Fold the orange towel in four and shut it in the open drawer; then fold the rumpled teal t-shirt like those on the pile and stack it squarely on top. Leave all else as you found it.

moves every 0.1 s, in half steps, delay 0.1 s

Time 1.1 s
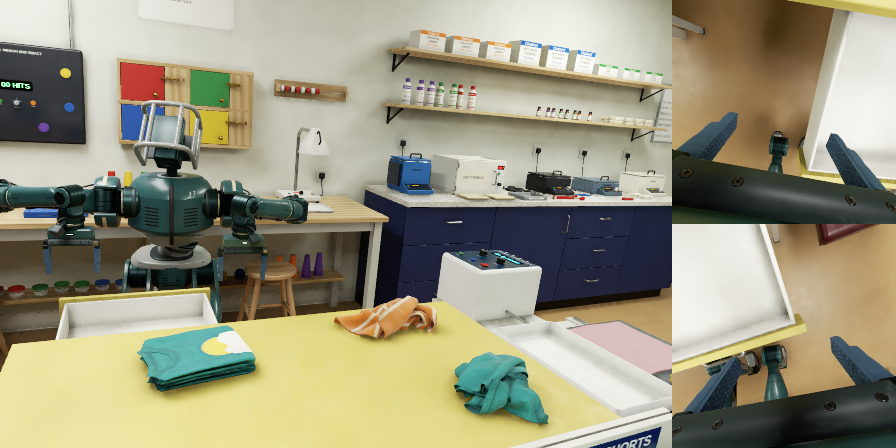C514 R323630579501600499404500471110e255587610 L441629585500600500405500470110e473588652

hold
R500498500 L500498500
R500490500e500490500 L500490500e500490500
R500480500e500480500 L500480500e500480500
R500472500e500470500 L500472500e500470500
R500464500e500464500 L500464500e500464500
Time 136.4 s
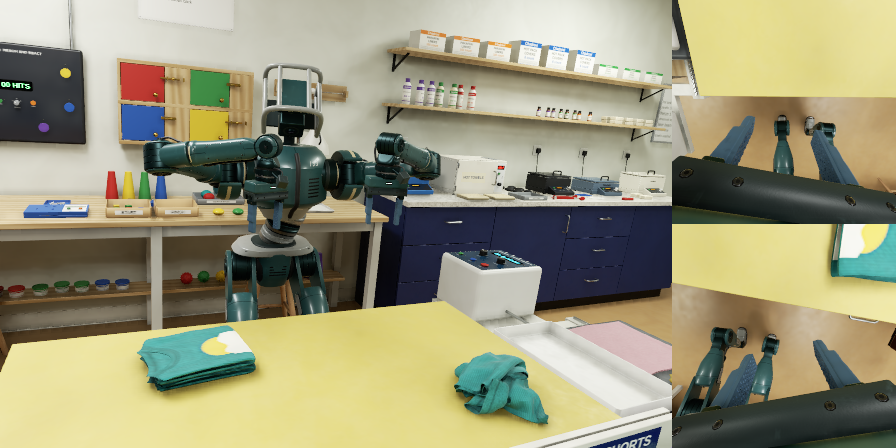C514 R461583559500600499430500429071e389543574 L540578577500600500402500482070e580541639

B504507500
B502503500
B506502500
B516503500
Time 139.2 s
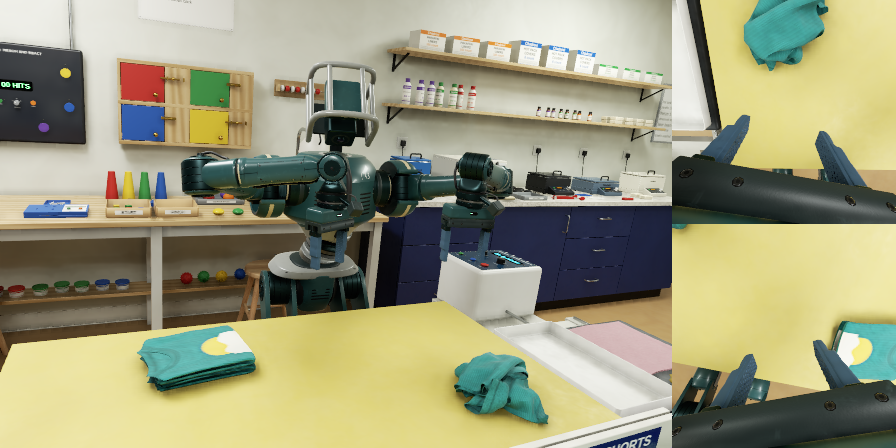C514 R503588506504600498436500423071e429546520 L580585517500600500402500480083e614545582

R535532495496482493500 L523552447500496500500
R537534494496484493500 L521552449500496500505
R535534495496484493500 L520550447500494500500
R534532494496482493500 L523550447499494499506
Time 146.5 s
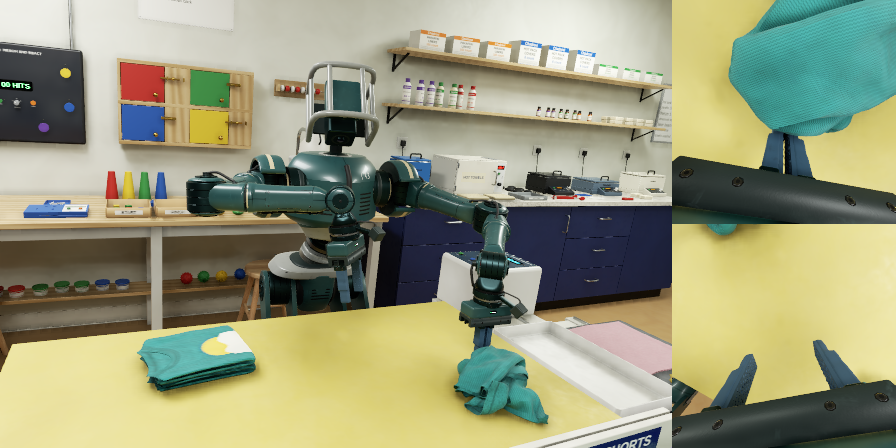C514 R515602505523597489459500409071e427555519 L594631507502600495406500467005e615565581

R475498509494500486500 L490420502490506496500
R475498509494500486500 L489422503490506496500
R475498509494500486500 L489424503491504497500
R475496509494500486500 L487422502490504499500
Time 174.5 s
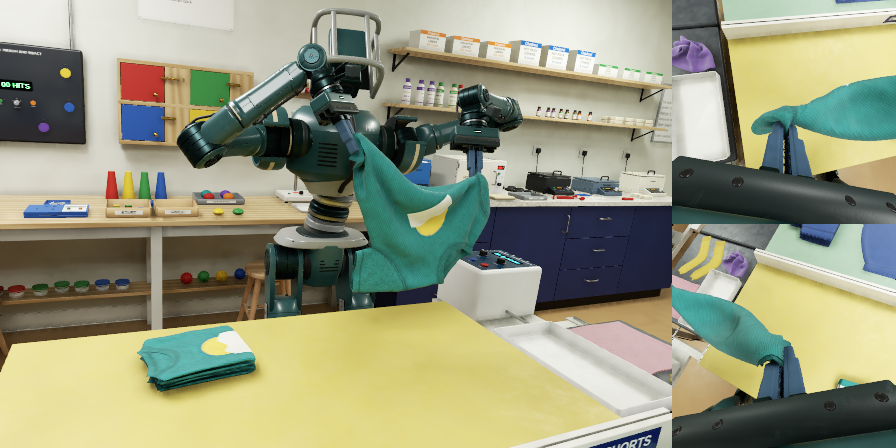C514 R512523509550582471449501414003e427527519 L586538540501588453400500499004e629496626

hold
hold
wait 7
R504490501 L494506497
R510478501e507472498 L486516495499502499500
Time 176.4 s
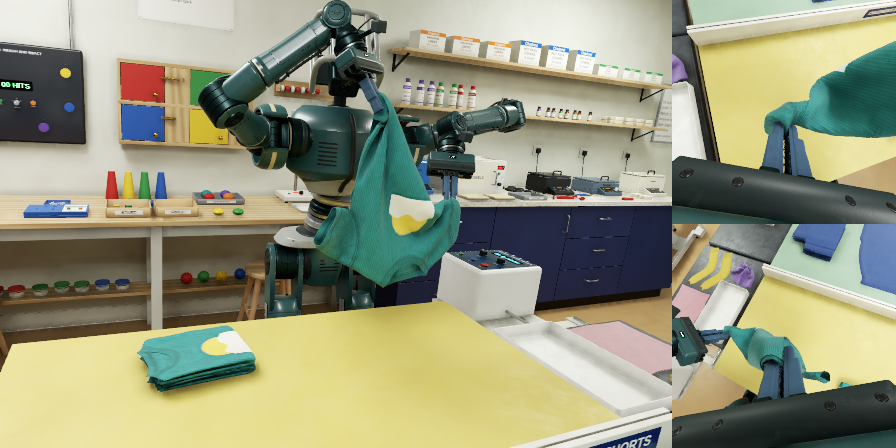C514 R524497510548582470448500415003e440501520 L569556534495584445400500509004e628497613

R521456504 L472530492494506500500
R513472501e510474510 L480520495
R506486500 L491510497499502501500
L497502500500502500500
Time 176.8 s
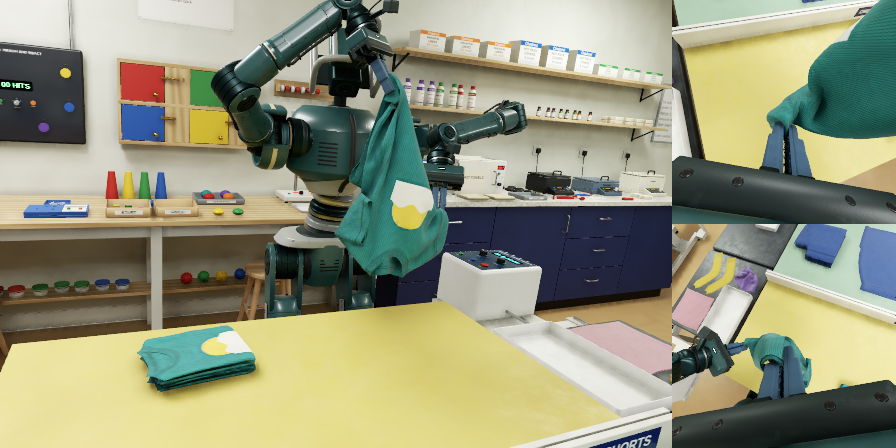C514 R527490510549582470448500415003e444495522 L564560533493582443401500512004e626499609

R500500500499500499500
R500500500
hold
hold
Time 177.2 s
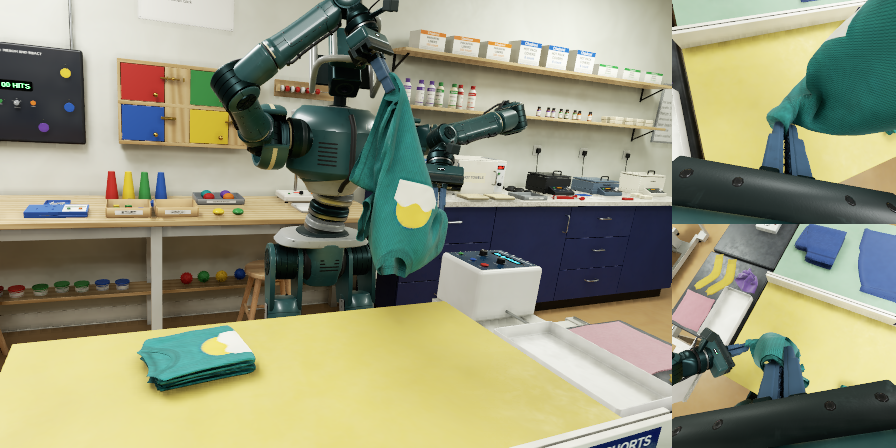C514 R527490510549582470448499415003e444495522 L565560533493582443401500512004e627499609

hold
hold
hold
hold
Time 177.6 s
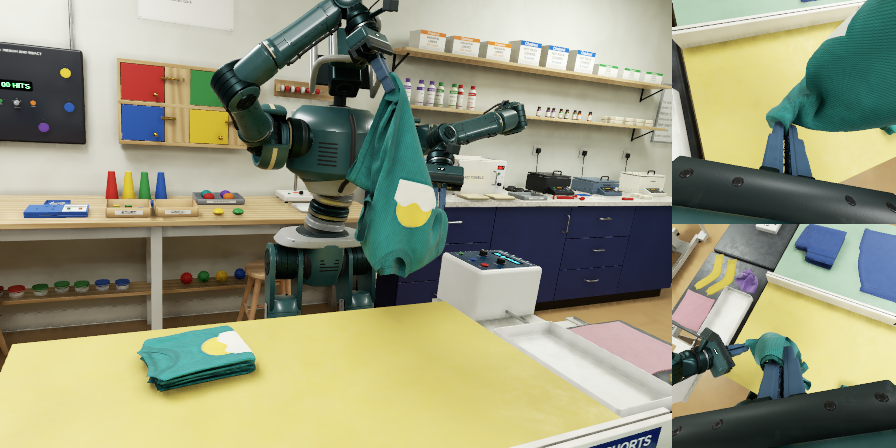C514 R527490511549582470448499415003e444495522 L565560533493582443401500512004e626499609

hold
hold
hold
hold
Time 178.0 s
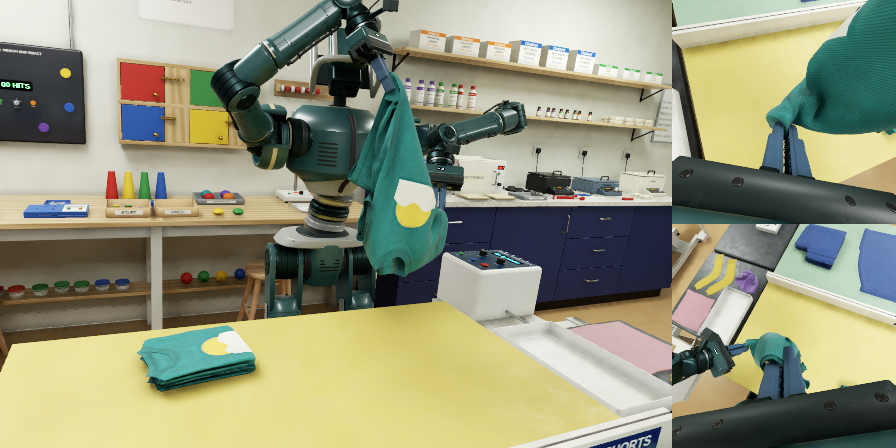C514 R527490511549582470448499415003e444495522 L565560533493582443401500512004e626499609

hold
hold
hold
hold
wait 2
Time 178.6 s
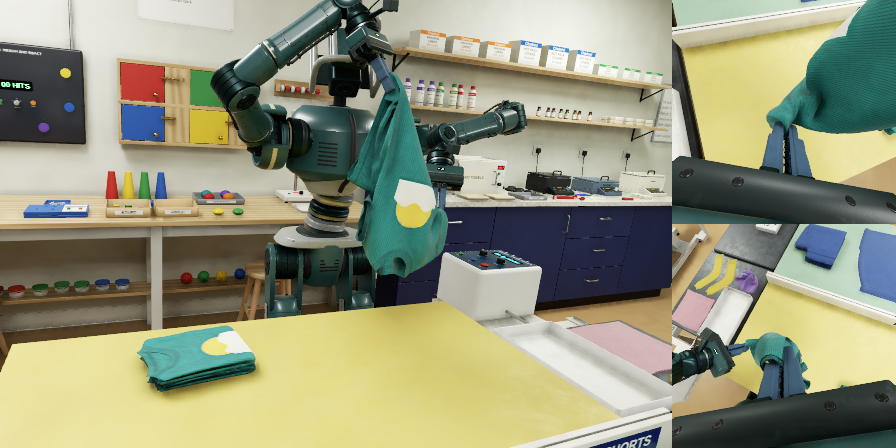C514 R527490511549582470448499415003e444495522 L565560533493582443401500512004e626499609

hold
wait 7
R501500499 L500500500500500500517
R503500497 L503500500497502500539
R507500493501500499500 L509498505493506502500
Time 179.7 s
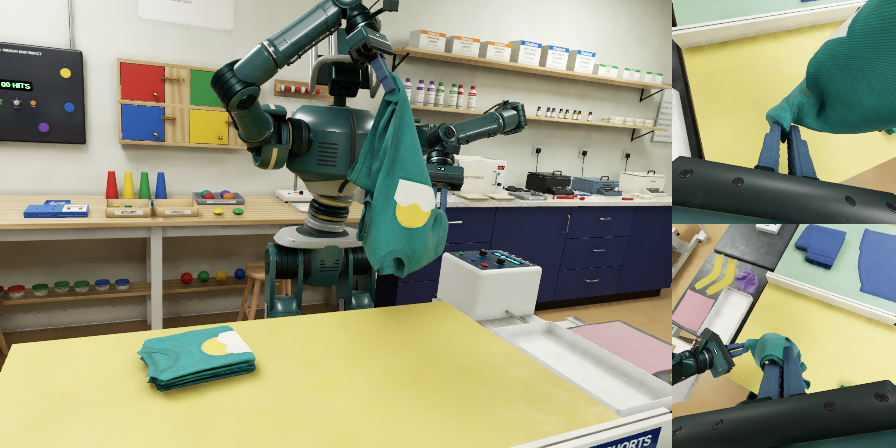C514 R528490510549582470448499415003e444495522 L565560533493582443401500513019e627499609

R511500488 L516498515487512502540
R517500483500500497500 L526496528483518503533
R519500477497500497500 L530494535482520505540
R521500475496502496500 L520492531479520505532
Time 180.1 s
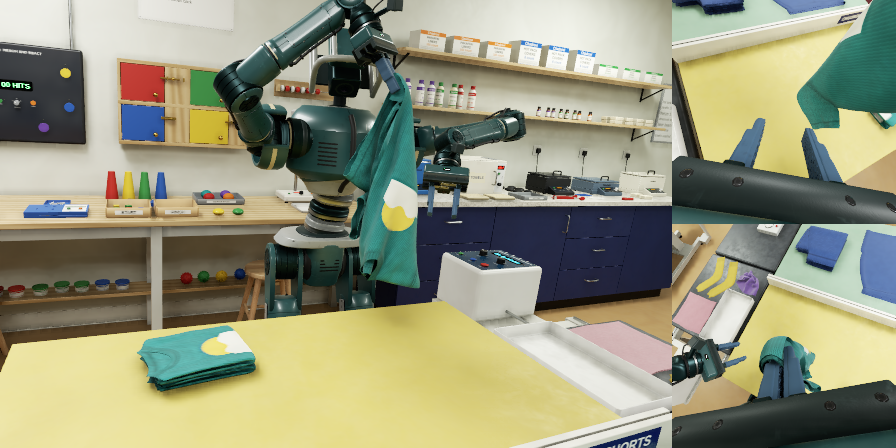C514 R531490506550581470448500414003e446496521 L570559538483574435403500525055e633507625

R519498474497502494500 L506494522478520506539
R519500474496500493500 L495496514476520508500
R522500474496500493500 L492494509476520508527
R518500481497500494500 L494496506482514507500
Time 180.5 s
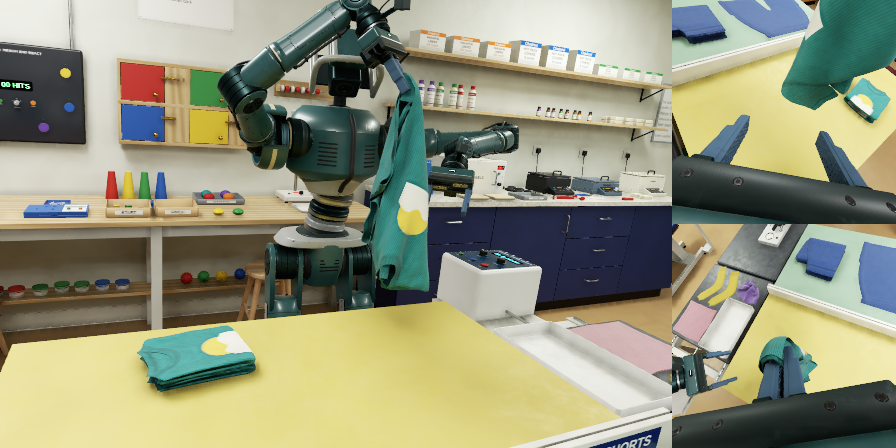C514 R535490501554578467448500415003e449497521 L569558542469561427408501539091e635516639

R511500488 L496498504489508506500
R504500496 L497498503494504503500
hold
L500500500
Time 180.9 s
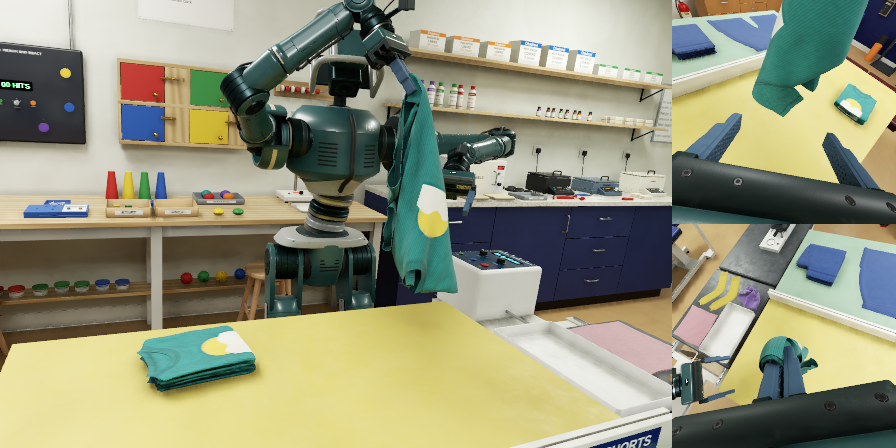C514 R537490499555577467448500415003e449497521 L569558542465556425409501542100e635518642

hold
hold
hold
hold
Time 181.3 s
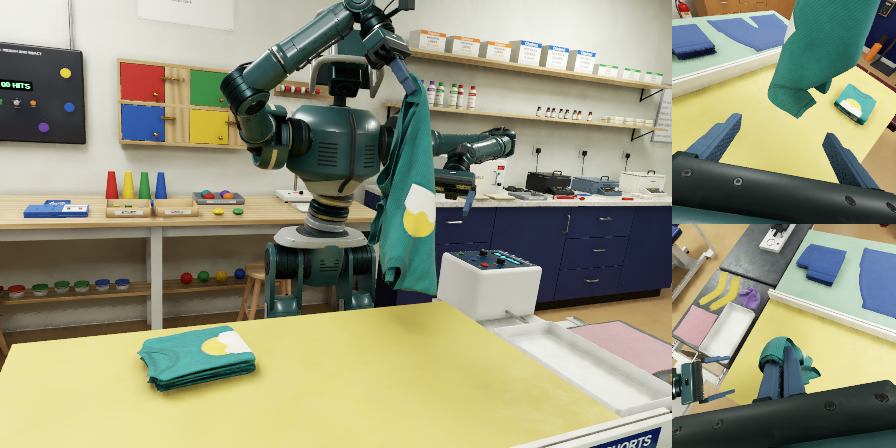C514 R537490499555577467448500415003e449497521 L569558542465556425409500542100e635518642

R499498501
hold
hold
hold
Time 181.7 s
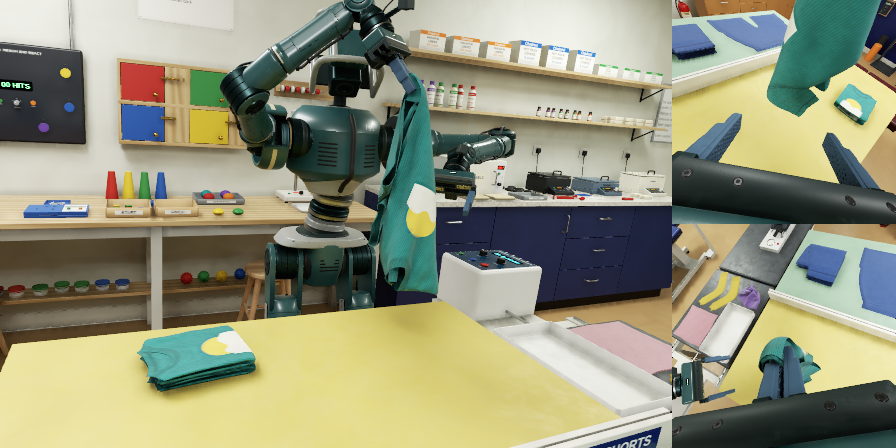C514 R537490500555577467448500415003e449497521 L569558542465556425409500542100e635518642

hold
hold
hold
hold
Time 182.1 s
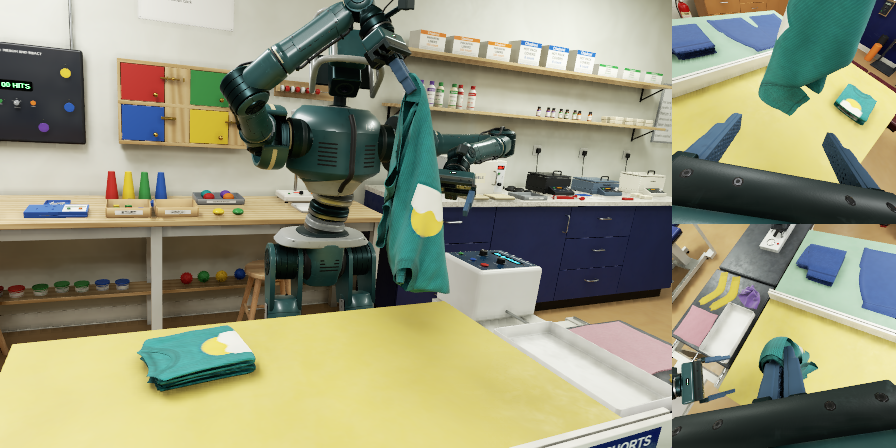C514 R537490500555577467448500415003e449497521 L569558542465556425409500542100e635518642

hold
hold
hold
hold
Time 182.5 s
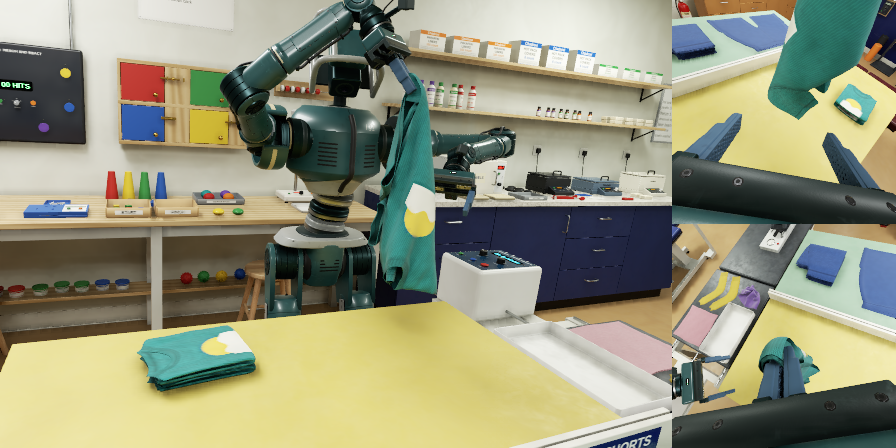C514 R537490500555577467448500415003e449497521 L569558542465556425409500542100e635518642

hold
hold
hold
hold
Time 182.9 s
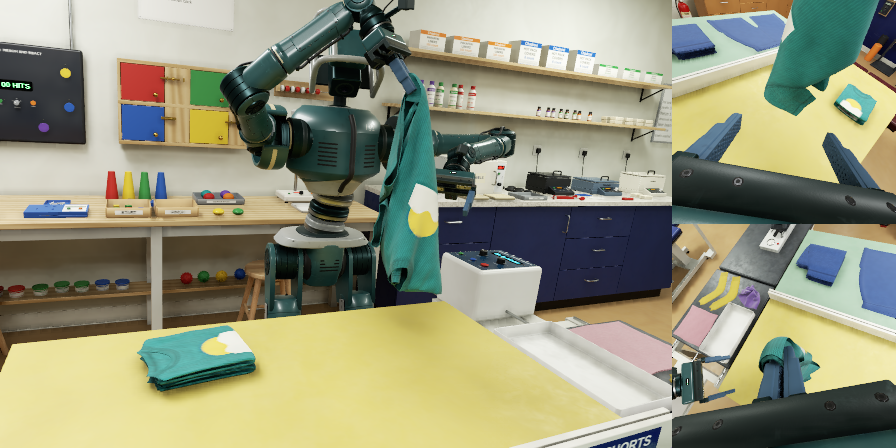C514 R537490500555577467448500415003e449497521 L569558542465556425409500542100e635518642

hold
hold
hold
hold
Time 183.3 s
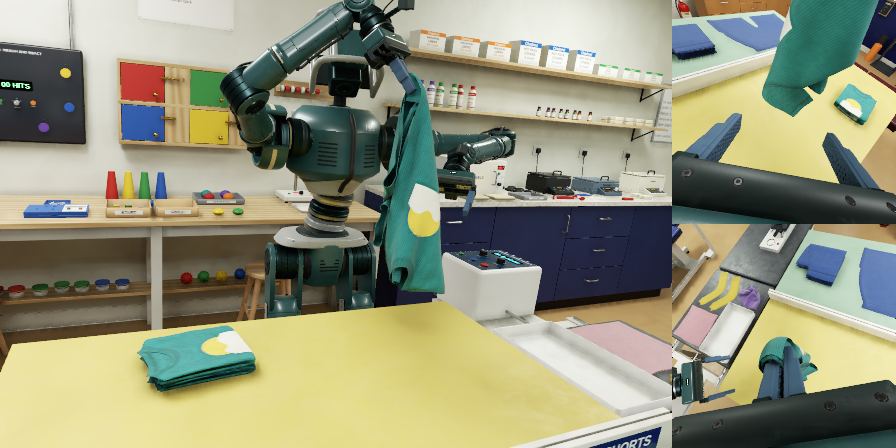C514 R537490500555577467448500415003e449497521 L569558542465556425409500542100e635518642

hold
hold
hold
hold
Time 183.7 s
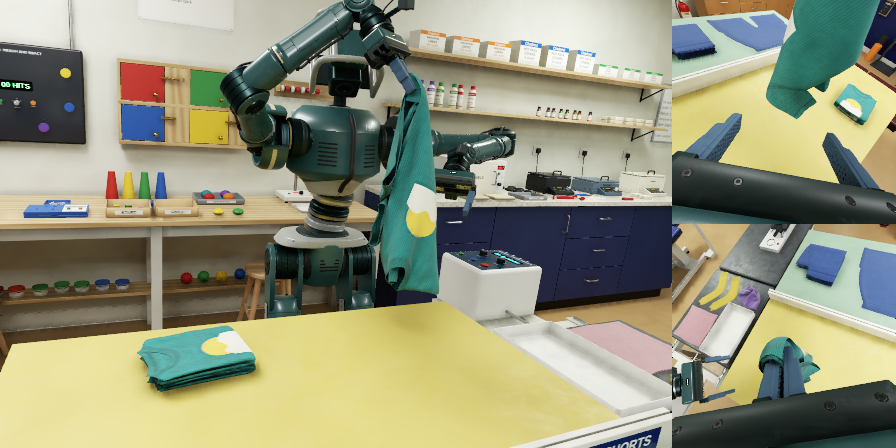C514 R537490500555577467448500415003e449497521 L569558542465556425409500542100e635518642

hold
hold
hold
hold
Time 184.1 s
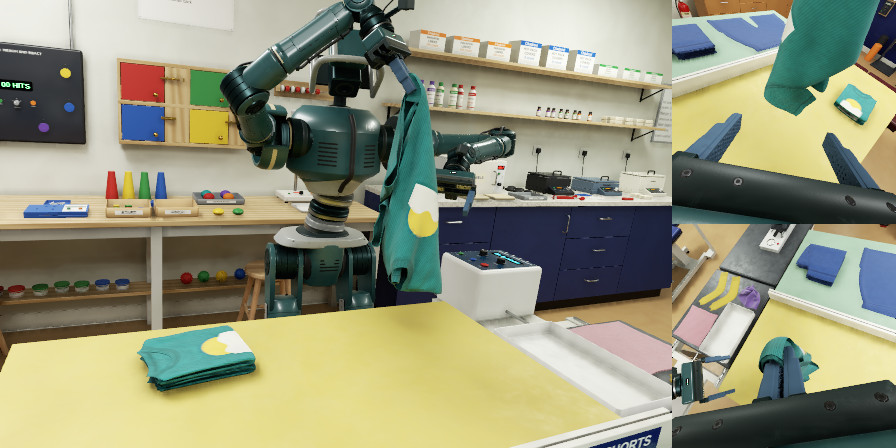C514 R537490500555577467448500415003e449497521 L569558542465556425409500542100e635518642

hold
hold
hold
hold
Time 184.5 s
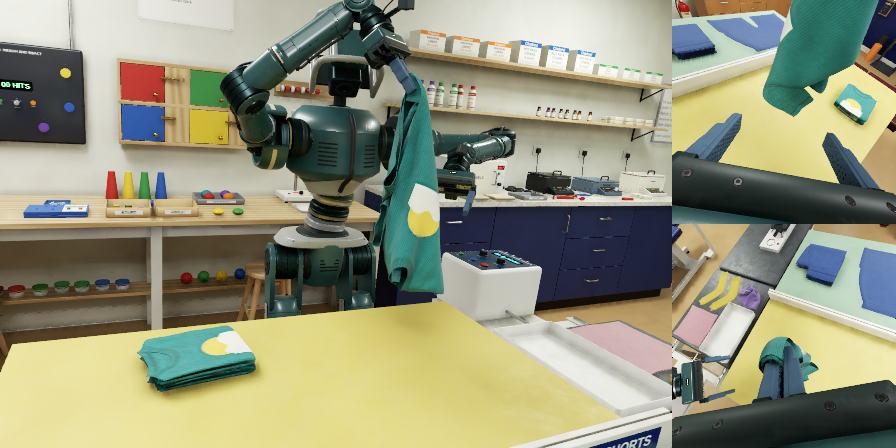C514 R537490500555577467448500415003e449497521 L569558542465556425409500542100e635518642

hold
hold
hold
hold
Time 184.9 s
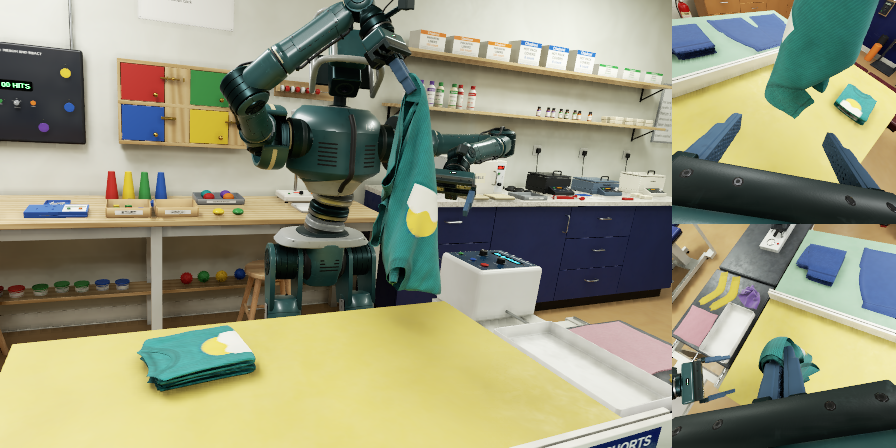C514 R537490500555577467448500415003e449497521 L569558542465556425409500542100e635518642

hold
hold
hold
hold
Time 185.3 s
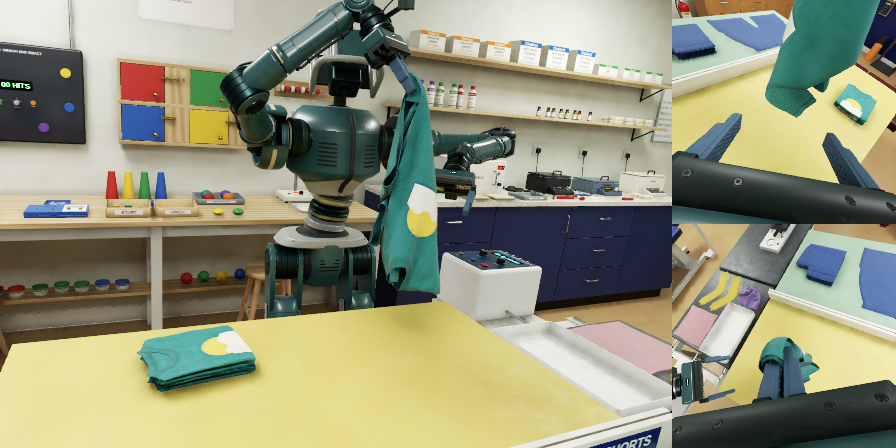C514 R537490500555577467448500415003e449497521 L569558542465556425409500542100e635518642

hold
hold
hold
hold
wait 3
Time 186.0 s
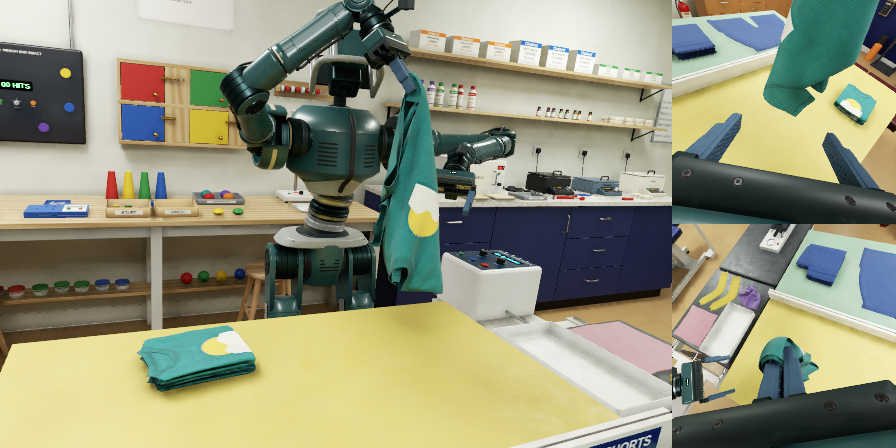C514 R537490500555577467448500415003e449497521 L569558542465556425409500542100e635518642

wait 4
R500502500500504500500
R499502501501510501500
R499502504503516503500
R499504504504522504500
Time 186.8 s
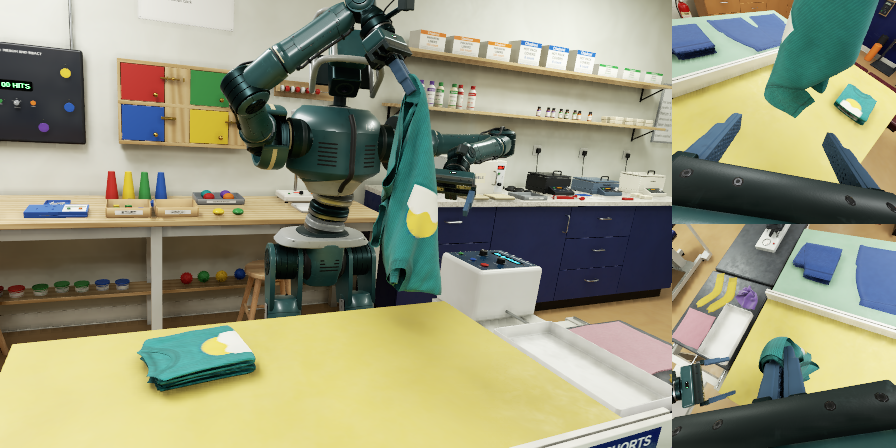C514 R537491500552578464442501418003e450496521 L569558542465556425409500542100e635518642

R497506503504526504500
R496506504506530506500
R494506506506530506500
R497506506506528506500
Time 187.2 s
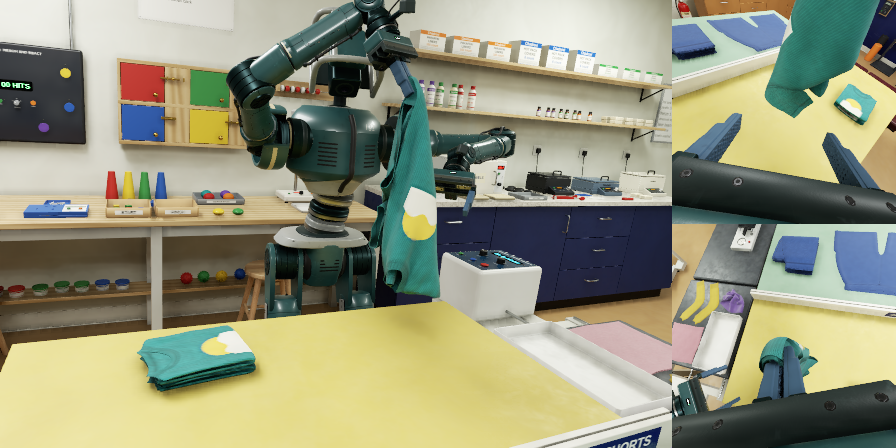C514 R536492501540581458426501432003e453492523 L569558542465556425409500542100e635518642

R497504503506528503500e512476511
R496504504506528503500e506468517
R496504504506528506500e506464520
R496506504506528506500e510464521 L500500500
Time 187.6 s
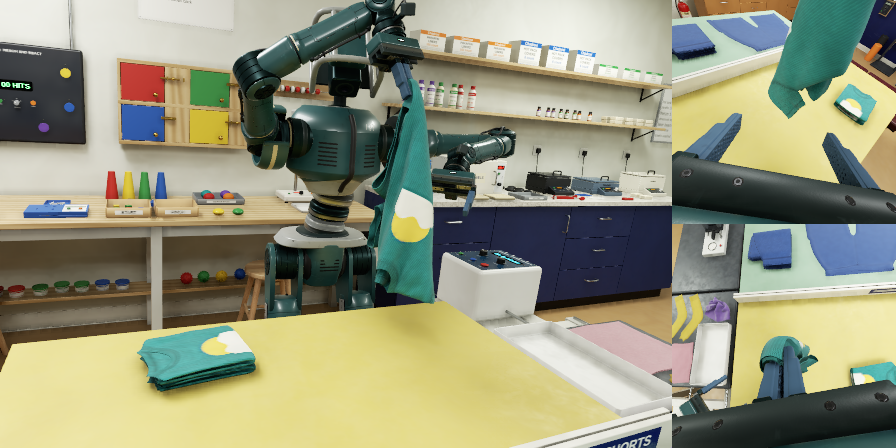C514 R535493502528584454414501449003e455486526 L569558542465556425409500542100e635518642

R496506504506528506500e510466521
R494506503506528503500e510470521
R496504502507528501500e512470522
R497504503506528500500e513474521
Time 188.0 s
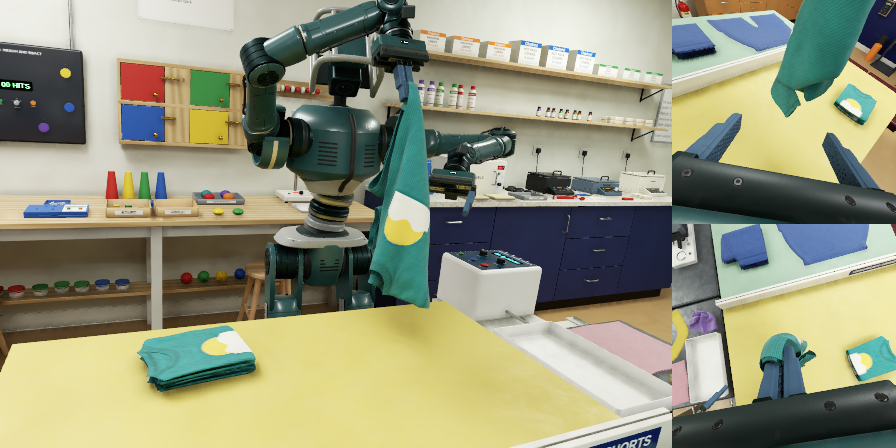C514 R534494502517587453406501466003e457481529 L569558542465556425409500542100e635518642

R497502503506528500500
R497504503506528500500e515482517
R497504503506528500500e513478521
R497502503504530498500
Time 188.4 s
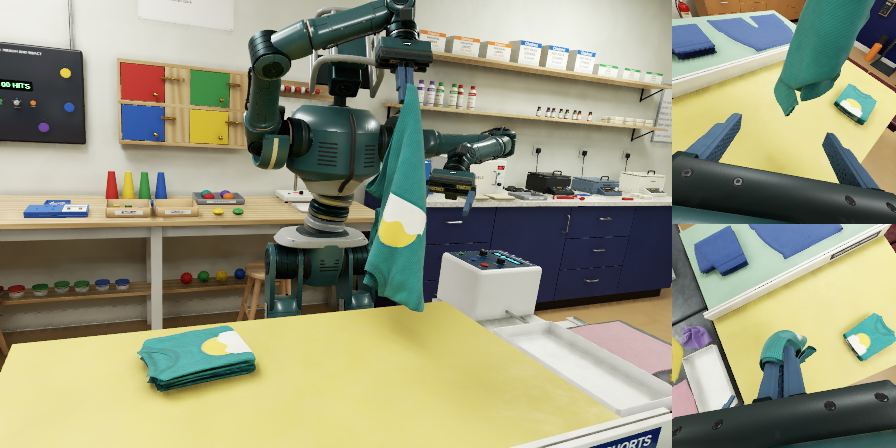C514 R534495503506589455401502490003e461475534 L569558542465556425409500542100e635518642

R499504504507530498500e517484517
R497504503507528498500e516480521
R497504503506528500500e516480524
R497504503506528500500
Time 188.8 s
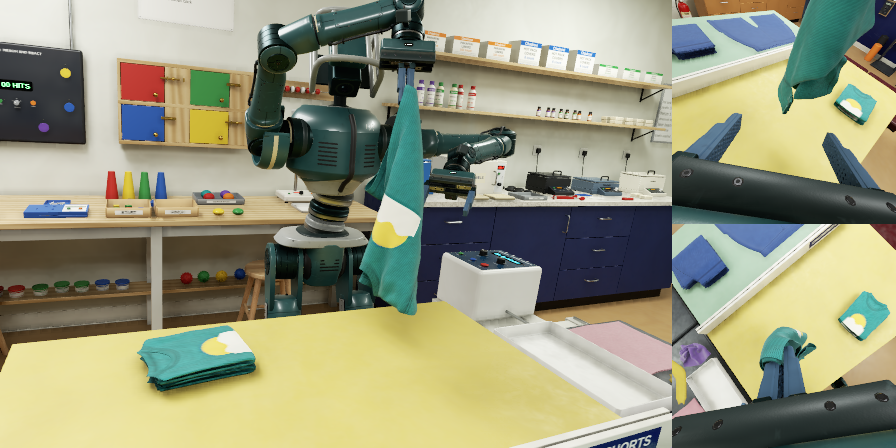C514 R533496504498591459401503512003e464471539 L569558542465556425409500542100e635518642

R499502504506528500500e519490515
R497504503506528500500e519488518
R497502503504528498500e520488519
R497502503506530497500
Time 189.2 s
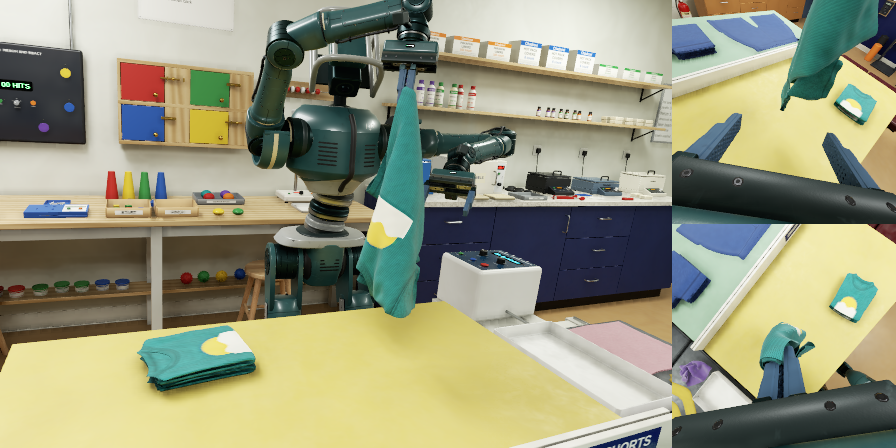C514 R533497504490593464405502532003e469469542 L569558542465556425409500542100e635518642

R497502503507530498500
R497504503506528500500e523498511
R499504504506526500500e522494518
R499502504506526500500
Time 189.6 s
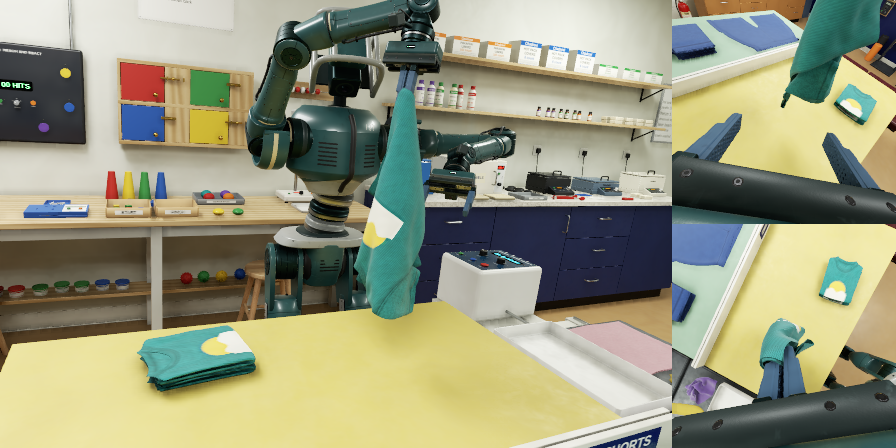C514 R532498505484594470413501550003e472469544 L569558542465556425409500542100e635518642

R499500501504520498500
R500502500503512500500
hold
R500500500500502500500
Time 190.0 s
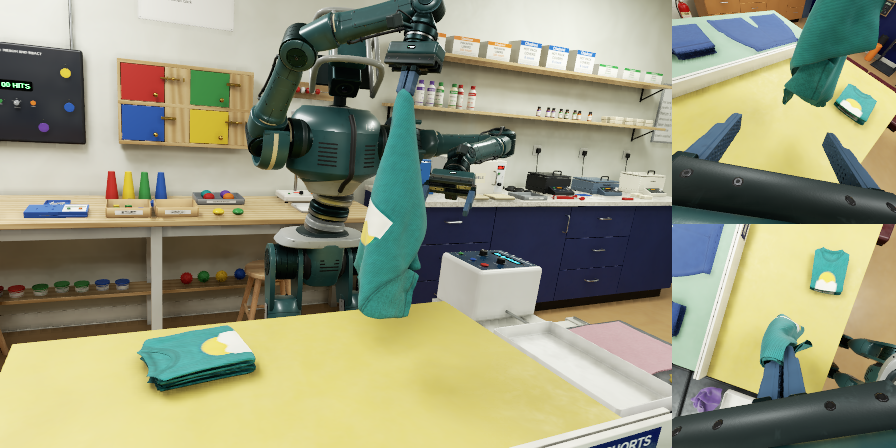C514 R532498505481595476420500560003e476469545 L569558542465556425409500542100e635518642

hold
hold
hold
hold
